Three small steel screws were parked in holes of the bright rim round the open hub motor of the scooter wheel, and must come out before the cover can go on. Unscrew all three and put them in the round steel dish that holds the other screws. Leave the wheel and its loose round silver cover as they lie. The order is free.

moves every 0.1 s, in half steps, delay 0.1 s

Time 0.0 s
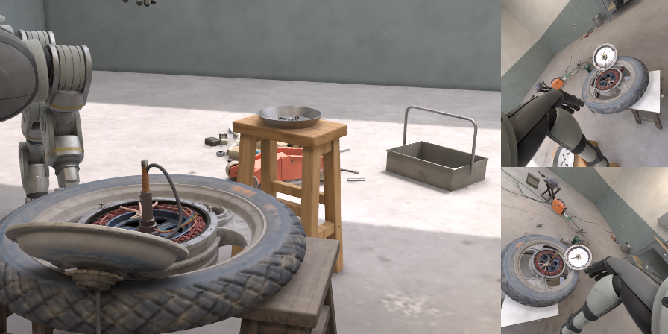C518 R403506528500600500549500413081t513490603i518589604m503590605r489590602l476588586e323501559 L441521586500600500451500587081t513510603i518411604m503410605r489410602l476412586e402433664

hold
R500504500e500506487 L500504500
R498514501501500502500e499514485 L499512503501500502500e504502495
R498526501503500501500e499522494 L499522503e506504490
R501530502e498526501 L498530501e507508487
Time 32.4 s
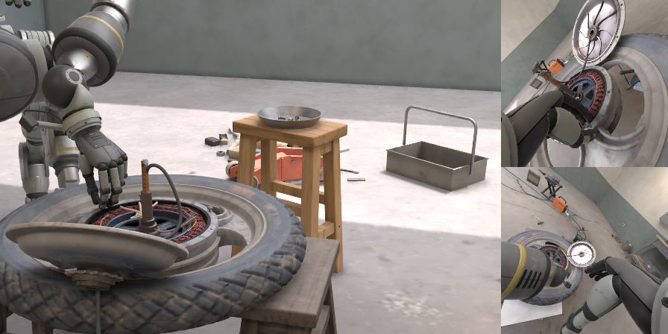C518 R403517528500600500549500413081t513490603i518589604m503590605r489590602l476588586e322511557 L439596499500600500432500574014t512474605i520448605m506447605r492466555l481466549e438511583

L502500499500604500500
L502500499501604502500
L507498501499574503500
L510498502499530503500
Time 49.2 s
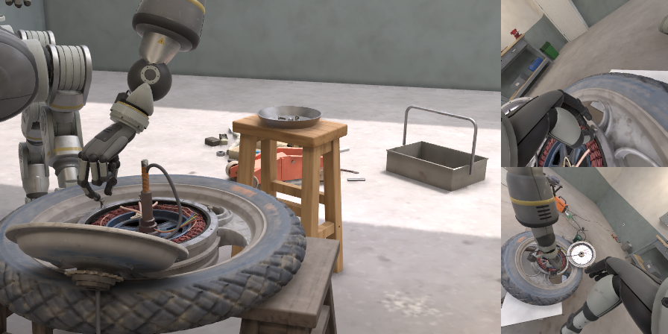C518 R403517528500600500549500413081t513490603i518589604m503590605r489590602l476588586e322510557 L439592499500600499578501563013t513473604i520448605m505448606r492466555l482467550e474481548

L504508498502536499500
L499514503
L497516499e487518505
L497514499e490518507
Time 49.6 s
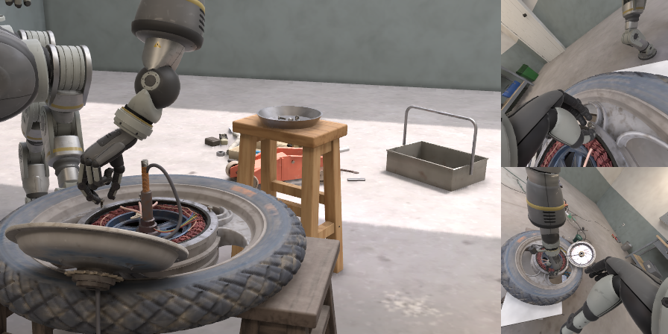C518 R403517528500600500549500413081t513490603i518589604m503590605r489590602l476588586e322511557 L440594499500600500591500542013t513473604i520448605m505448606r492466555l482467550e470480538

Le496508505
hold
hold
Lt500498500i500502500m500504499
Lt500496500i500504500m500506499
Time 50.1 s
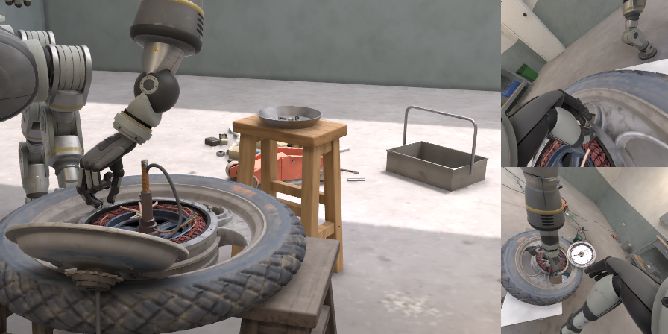C518 R403517528500600500549500413081t513490603i518589604m503590605r489590602l476588586e322510557 L439596499500600500591500542013t513473604i520448605m505448606r492466555l482467550e468482539

Lm500505500
Lt500497500i500504500
Lt499497500i500504500m500499500
Lt499497500i500505500
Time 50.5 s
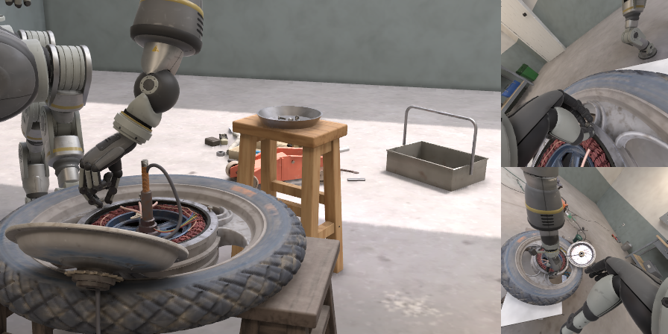C518 R403517528500600500549500413081t513490603i518589604m503590605r489590602l476588586e322510557 L439596499500600500591500542004t513469604i520452605m505452606r492466555l482467550e468482539

Lt500496500i499500500
Lt500498499i499501499m500503499
Lt501497498i499502499m500505498r500500498l500500498
Lt501496499i500504499
L500500500500482500500t500497499i500503499m500503499r500500497
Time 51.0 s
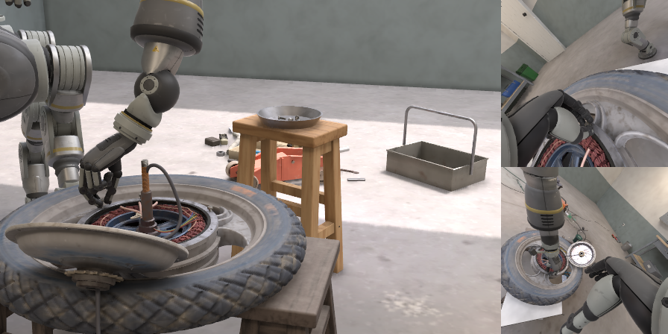C518 R403517528500600500549500413081t513490603i518589604m503590605r489590602l476588586e322510557 L439596499500600500591500542002t513467604i520453605m505453605r492466554l482467549e468482539

L498500501500444500500l500500498
L496500502500418500500r500500498
L497500499499414503500
L497498499500416500500t501496499l500499499
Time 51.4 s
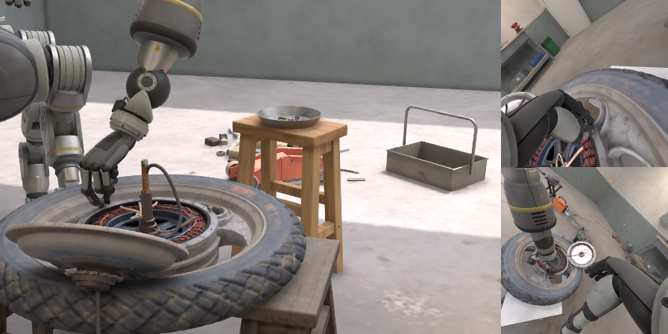C518 R403517528500600500549500413081t513490603i518589604m503590605r489590602l476588586e322510557 L439596499500600500564500577001t512468604i520455605m505453605r492466552l482467547e472484549

L498498501500414500500t501495498m500502499r499499499e472556610
L500498500498410501500t501494498i499501500l500499499
L499498498497406499500t501496499m500504499r500499499e434560582
L500498500499404498500r500500499l501500499
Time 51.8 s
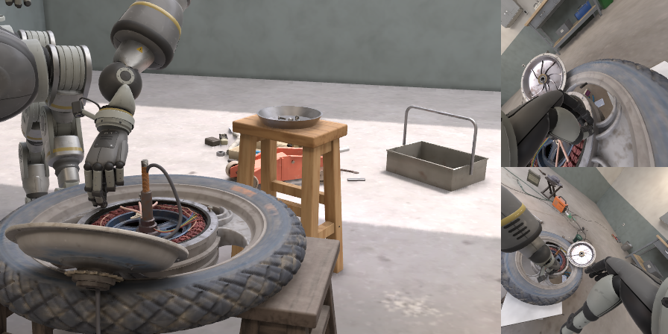C518 R403517528500600500549500413081t513490603i518589604m503590605r489590602l476588586e322511557 L439596499499600501502499600000t513467604i520455605m506453605r491465551l482466546e466496572

L501498497499402498500t500496499m499503499
L499498498499402498500i500503499e413546514
L499498498499404498500
L500500500499404498500e423530473
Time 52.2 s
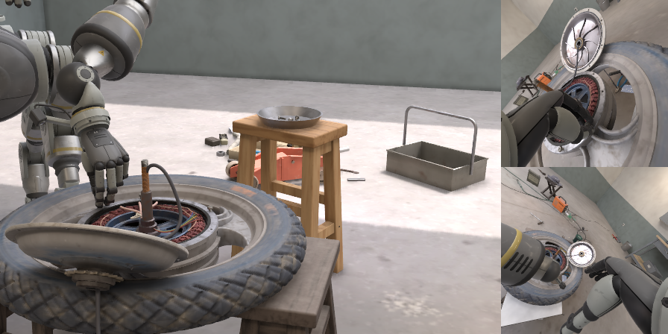C518 R403517528500600500549500413081t513490603i518589604m503590605r489590602l476588586e322511557 L439596499499600500434499575000t513467604i520454605m505455605r492465550l482466545e448508580

L500498500499404498500i499502499
L501498497502404499500e425518447
L499500498502404499500m501500500
L499498498502408499500m501499500
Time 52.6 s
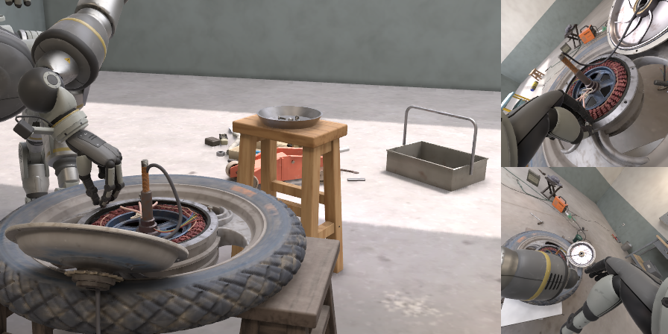C518 R403517528500600500549500413081t513490603i518589604m503590605r489590602l476588586e322510557 L439596499499600500401499511000t513468604i520455605m505455605r492465550l482466545e431513572

L499498498500442500500r500500501l500500501
L500498500500480500500
Lt501496499m500502500
hold
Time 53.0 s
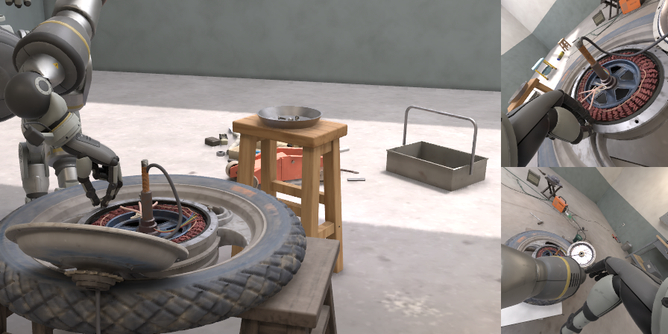C518 R403517528500600500549500413081t513490603i518589604m503590605r489590602l476588586e322510557 L438596499499600500403499475001t512468604i520454605m506454605r492465551l482466546e422514563

hold
L500498500
L500496500
hold
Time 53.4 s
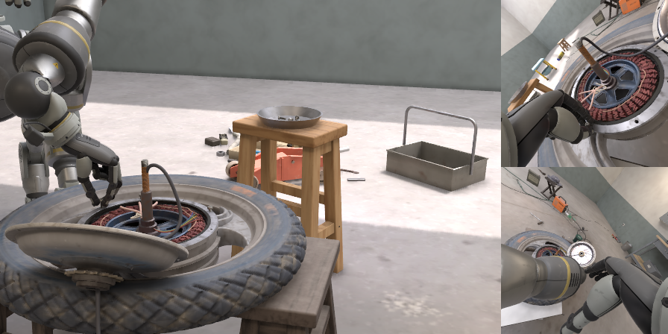C518 R403517528500600500549500413081t513490603i518589604m503590605r489590602l476588586e322510557 L439596499499600500403499476001t513468604i520454605m506454606r492465551l482466546e422514563

L500496500
L500496500
Lt502495498
hold
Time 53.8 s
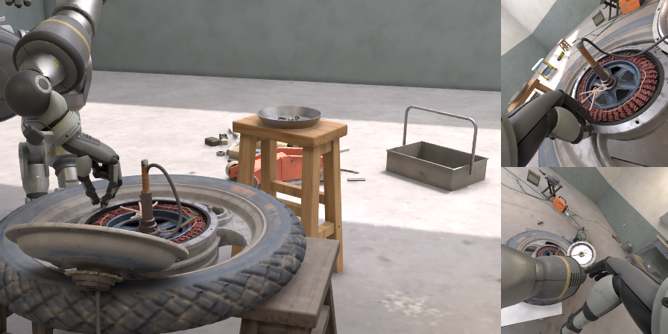C518 R403517528500600500549500413081t513490603i518589604m503590605r489590602l476588586e322510557 L439595499499600500403499476002t513468604i520454605m506454606r492465551l482466546e422514563

hold
Lt501497499i500501499m500501499
Lt499500500i500501500m500501500
Lt499501500i500499500m500499500
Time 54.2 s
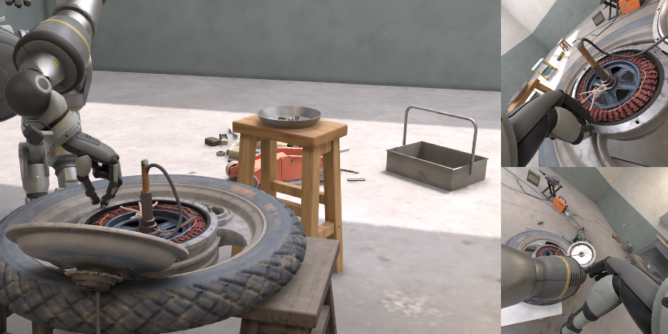C518 R403517528500600500549500413081t513490603i518589604m503590605r489590602l476588586e322510557 L439595499499600500403499476002t514469604i520453605m506454606r492465551l482466546e422514563

hold
Lt500501500i500499500m500498500
Lt500501500i500499500
Lt500504500i500496500m500496500
Lt500503500
Lm500496499r500500502l500500501
Ll500501502
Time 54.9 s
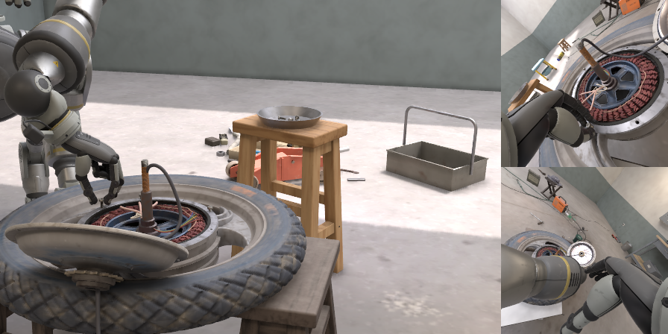C518 R403517528500600500549500413081t513490603i518589604m503590605r489590602l476588586e322510557 L439595499499600500403499476011t513473604i520450605m506449606r492465551l482466546e422514563

Ll500501502
L500504500r500500502l501501502
L500506500500518500500m499500500l501501502e516500510
L500502500499556498500l500500501
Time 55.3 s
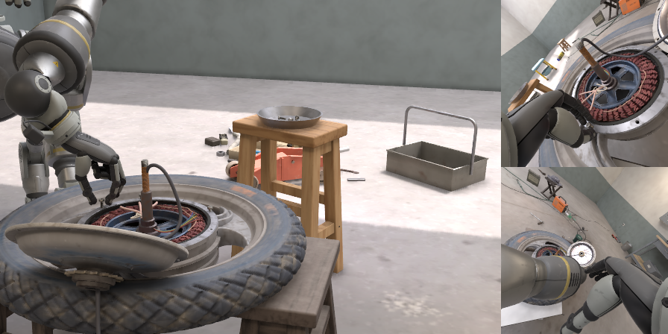C518 R403517528500600500549500413081t513490603i518589604m503590605r489590602l476588586e322510557 L439595499499600500403499476013t513473604i520448605m506447605r492465553l482467548e422514563

L501500502499586498500m500501500r500500501l500500501
L499500503500596500500e573490561
L500500500500596500500r500501501
L501500502500596500500
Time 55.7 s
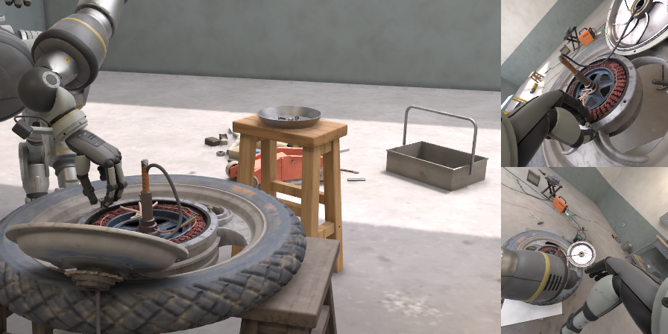C518 R403517528500600500549500413081t513490603i518589604m503590605r489590602l476588586e322511557 L439596499500600500405500531013t513473604i520448605m505448605r492465555l482467550e434513574

L501500502500598500500e587466524
L503500501501598502500
L503500501499596503500
L502498499499596503500e580450472
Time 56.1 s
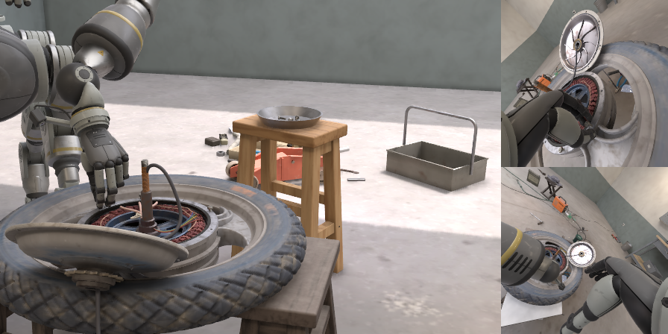C518 R403517528500600500549500413081t513490603i518589604m503590605r489590602l476588586e322511557 L439596499501600500451500587012t513473604i520448605m506448605r492466555l482467550e452506580

L501500497500596500500
L505500497500594500500
L504500498499592503500
L507498496499592503500
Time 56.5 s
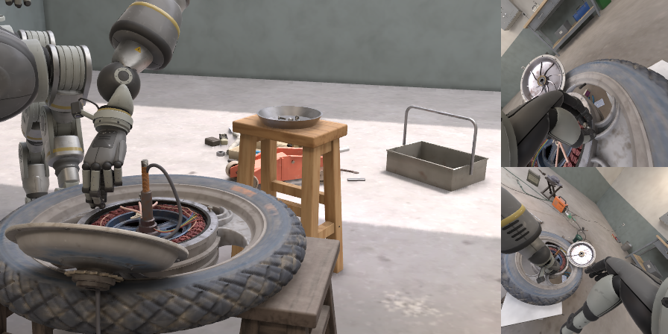C518 R403517528500600500549500413081t513490603i518589604m503590605r489590602l476588586e322510557 L438596499501600500522500598012t513473604i520448605m506448605r492466555l482467550e467495570

L507498496500592500500
L507498496502594499500e491462396
L505498497502584499500e476480420
L505498497502548499500
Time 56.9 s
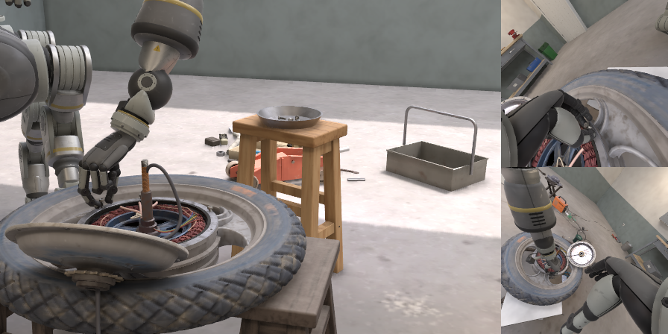C518 R403517528500600500549500413081t513490603i518589604m503590605r489590602l476588586e322511557 L439596499500600499580501560012t513473604i520448605m506448605r492466555l482467550e471484547

hold
hold
Lt500498500i500502500m500502500
Lt500496500i500505500m500505500
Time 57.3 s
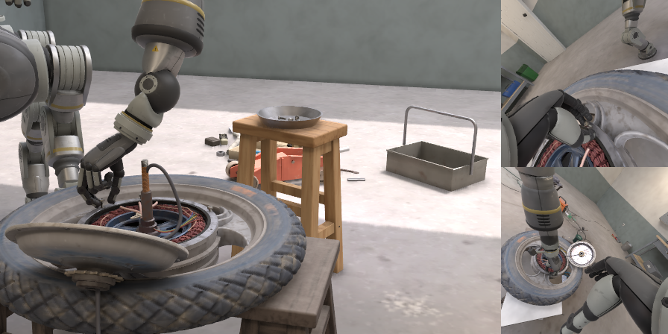C518 R403517528500600500549500413081t513490603i518589604m503590605r489590602l476588586e322510557 L440596499500600500591500542012t513473604i520448605m506448605r492466555l482467550e469483542

Lt500496500
Lt500496500i500505500m500505500
Lt500496500i500505500m499500500
Lt500496500i500506500m500499500
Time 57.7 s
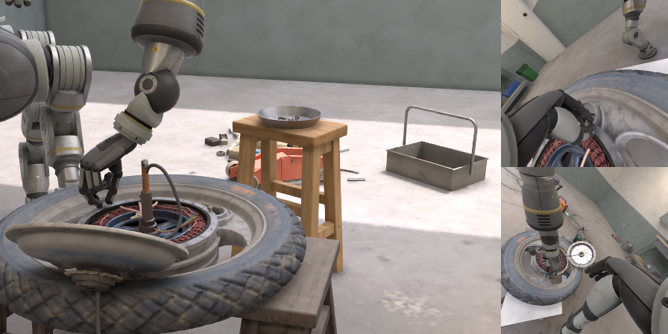C518 R403517528500600500549500413081t513490603i518589604m503590605r489590602l476588586e322510557 L439596499500600500591500542004t513469604i520453606m506452606r492466555l482467550e469483541

L500500500500488500500t500496500i499501499
L498500501500452500500t500497499i499503499m500504499
L497500499500420500500t501493497i498505498m500506498r500500498l500500498
L497498499498408501500l501500498
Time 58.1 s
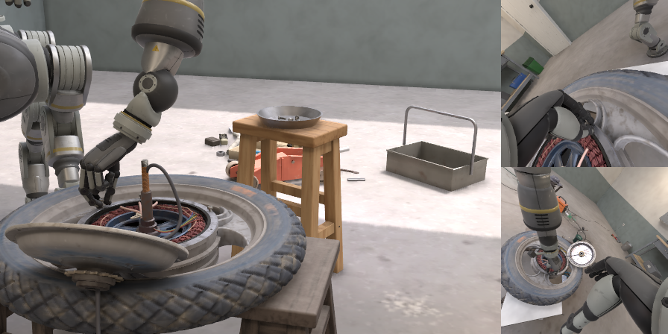C518 R403517528500600500549500413081t513490603i518589604m503590605r489590602l476588586e322510557 L439596499500600500582500557001t513467605i520455606m506452606r492466555l482467550e470484545

L497498499498408501500t501493497r500500497
L499498498500410500500t500492497m499503498l501500498e471558608
L501500502500408500500t500494497i499502498m499503498r500500498
L501500502499406498500t500495498r500500498l500500498e430562582
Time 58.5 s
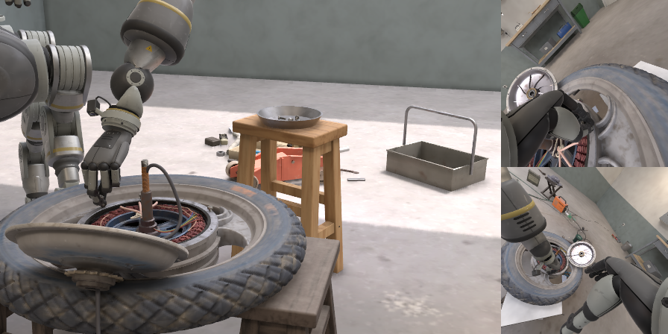C518 R403517528500600500549500413081t513490603i518589604m503590605r489590602l476588586e322511557 L439596499499600500527500596000t513463603i519459605m505456604r492466552l483467548e469493567

L501500502499404498500i499503499r500500498l500500498
L498500496497404499500r500500498e415550531
L497502499499404498500t502496499r500500498l500499498
L496500497499404498500r500499498e411540490
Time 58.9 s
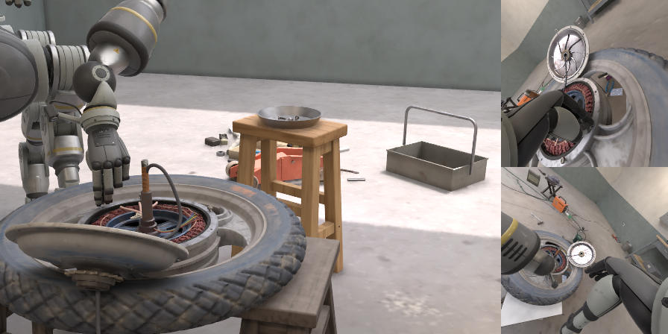C518 R403517528500600500549500413081t513490603i518589604m503590605r489590602l476588586e322510557 L439596499499600500456499590000t512462602i519457605m505457603r492466550l482467545e453505580

L495502498500404500500
L495500496499404498500r500499499l500499499e415528459
L494500497501402497500e429518442
L495500496500404500500r500499499
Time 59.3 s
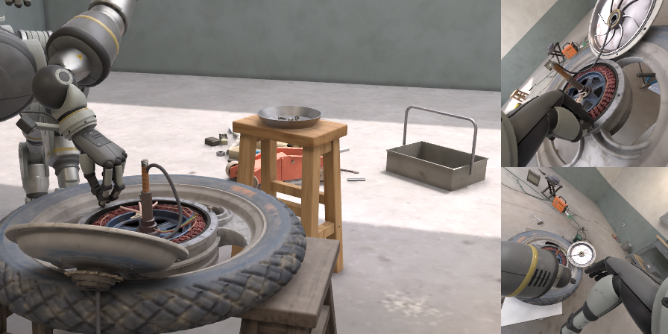C518 R403517528500600500549500413081t513490603i518589604m503590605r489590602l476588586e322510557 L439596499499600500407499537000t512462602i519457605m505457603r492466548l482466544e434513576

L495500496500412500500l500499499
L495498496502444499500
Lr499499499
L499500498t501499500i500503499m500500501
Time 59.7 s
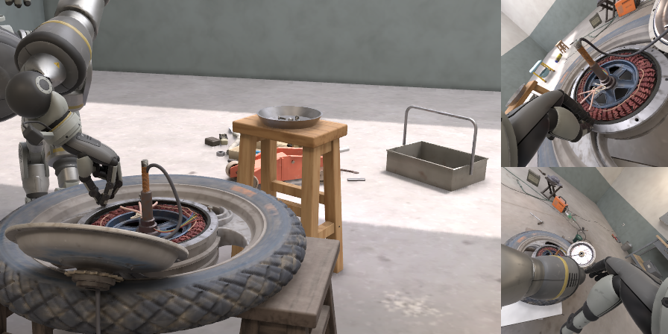C518 R403517528500600500549500413081t513490603i518589604m503590605r489590602l476588586e322511557 L439596499499600500403499476000t512462602i519457605m505457603r492465547l482465543e423514563

Lt501501501i500502499m500499501r500500501l500501501
Lr500501502l501501502
Lr500501503
Lm500501500l501501502
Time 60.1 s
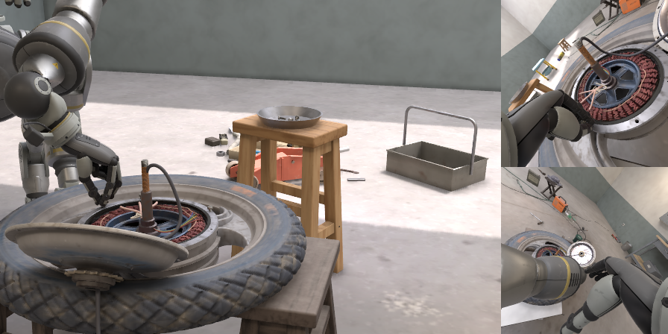C518 R403517528500600500549500413081t513490603i518589604m503590605r489590602l476588586e322511557 L438596499500600500403500476000t512463603i520457605m505456604r492465548l482465543e422514563

L500496500
L500494500
L500492500
L500492500t501499500
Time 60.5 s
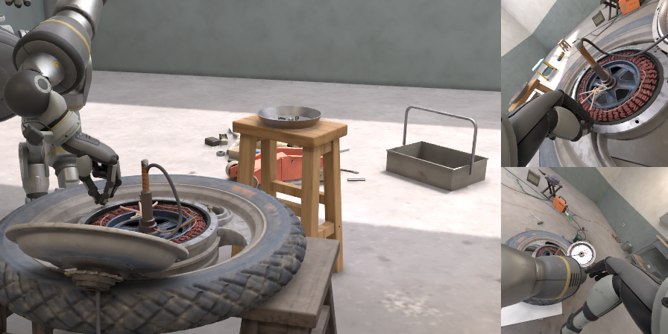C518 R403517528500600500549500413081t513490603i518589604m503590605r489590602l476588586e322511557 L438595499500600500403500476000t512463604i520457605m505456605r492465550l482466545e423514563

L500494500
L500494500i500503500
L500492500
L501490502t501498499
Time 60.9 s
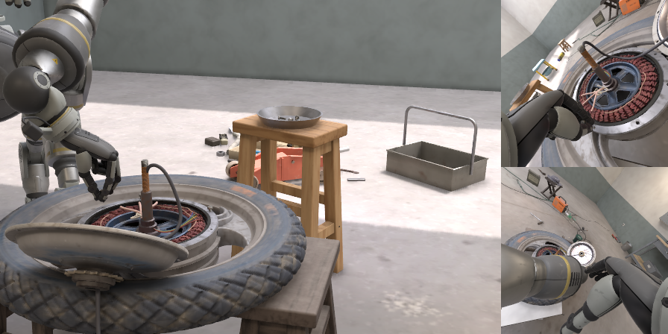C518 R403517528500600500549500413081t513490603i518589604m503590605r489590602l476588586e322511557 L438593499500600500403500476000t512463604i520457605m505457605r492465550l482466545e423514564

L501490502i499503499m500502500
L500490500
L499490498
L500492500
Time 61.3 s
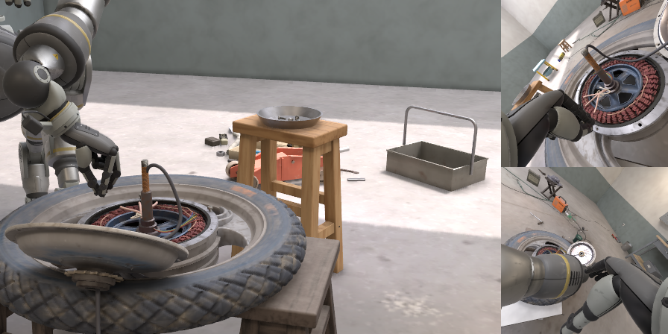C518 R403517528500600500549500413081t513490603i518589604m503590605r489590602l476588586e322511557 L439591499500600500403500476000t513464604i520458606m505457605r492465550l482466545e423514565

L500496500
hold
hold
L505490506499502498500e515498512
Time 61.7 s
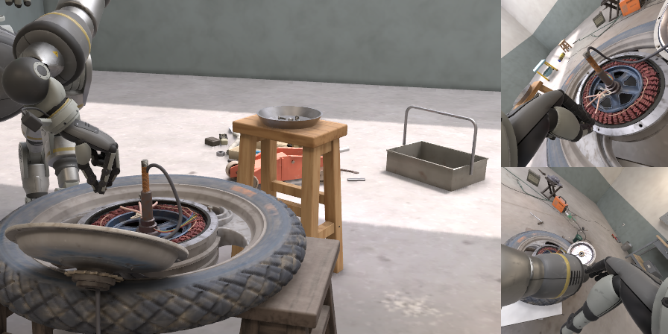C518 R403517528500600500549500413081t513490603i518589604m503590605r489590602l476588586e322511557 L438590499500600500403500476000t513464604i520458606m505457605r492465550l482466545e423514566

L515480515499506498500
L523470526500510500500
L527460534501512502500
L537450544500514500500
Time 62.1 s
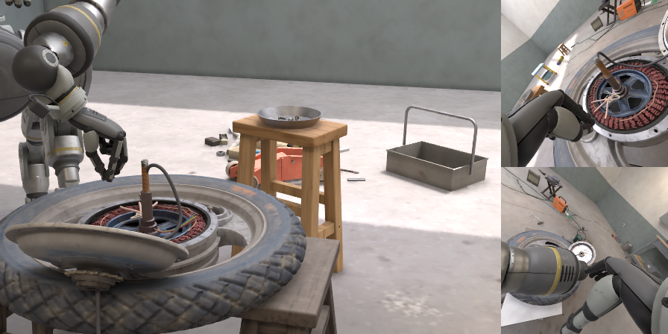C518 R403517528500600500549500413081t513490603i518589604m503590605r489590602l476588586e322511557 L442585503500600500402500481000t513464604i520458606m505457605r492465550l482466545e428514571

L547444555500518500500
L554450564500520500500t501496499i499503499e566472587
L561460570500522500500t501495499m500502499
L565476577500522500500t501496499m500501499
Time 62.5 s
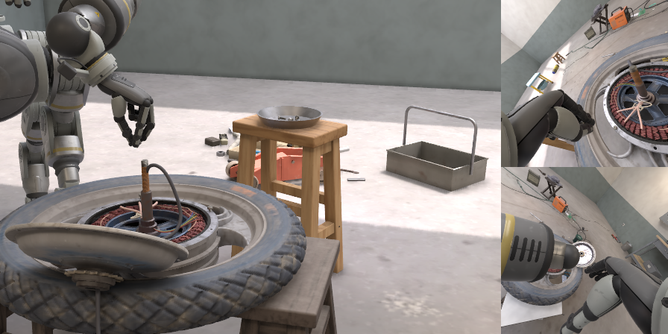C518 R403517528500600500549500413081t513490603i518589604m503590605r489590602l476588586e322511557 L453573516500600500400500495000t513464604i520458605m505457605r492465550l482466545e439511589

L566488578500520500500t501497499
L568496579500520500500e565436577
L568500579500522500500e566428570
L568500579500522500500e558424564
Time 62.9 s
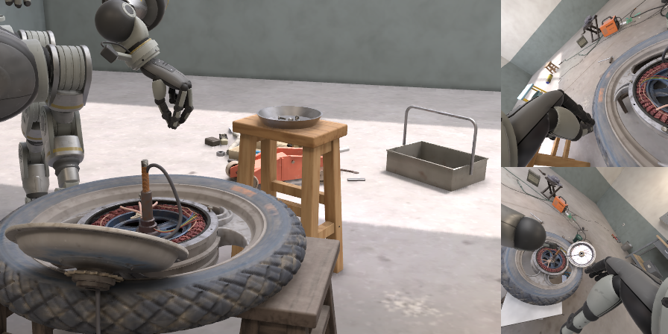C518 R403517528500600500549500413081t513490603i518589604m503590605r489590602l476588586e322511557 L468571533500600500401500512000t512464604i520458605m505457605r492465550l482466545e453499607

L567500580500520500500e554420555
L568500579500520500500
L568500579500522500500
L568500579500522500500
